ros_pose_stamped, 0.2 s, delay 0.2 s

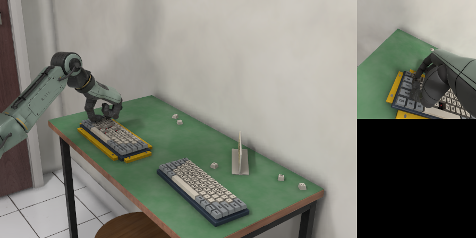R 362 363 24, -8 15 -99, 91 41 -1, 3, tips 22 40 128, 25 70 131, 8 54 77, -13 52 69. Base. Camera 506 -1042 650, 6 91 -41, 100 -7 1
pose: {position: {x: 0.3622, y: 0.3626, z: 0.0245}, orientation: {x: -0.542, y: -0.836, z: -0.044, w: 0.074}}
gripper: {position: 0.0032}
thumb: {thumb_x: 0.0222, thumb_y: 0.0397, thumb_z: 0.1283}
index: {index_x: 0.0250, index_y: 0.0703, index_z: 0.1307}
middle: {middle_x: 0.0079, middle_y: 0.0537, middle_z: 0.0771}
ring: {ring_x: -0.0134, ring_y: 0.0518, ring_z: 0.0687}
base: {forward: 0.0000, left: 0.0000, turn_left: 0.000}

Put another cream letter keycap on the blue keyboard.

pose: {position: {x: 0.3626, y: 0.3619, z: 0.0301}, orientation: {x: -0.542, y: -0.837, z: -0.040, w: 0.052}}
gripper: {position: 0.0000}
thumb: {thumb_x: 0.0221, thumb_y: 0.0447, thumb_z: 0.1285}
index: {index_x: 0.0248, index_y: 0.0665, index_z: 0.1310}
middle: {middle_x: 0.0079, middle_y: 0.0527, middle_z: 0.0901}
ring: {ring_x: -0.0134, ring_y: 0.0488, ring_z: 0.0797}
base: {forward: -0.0001, left: 0.0000, turn_left: 0.000}
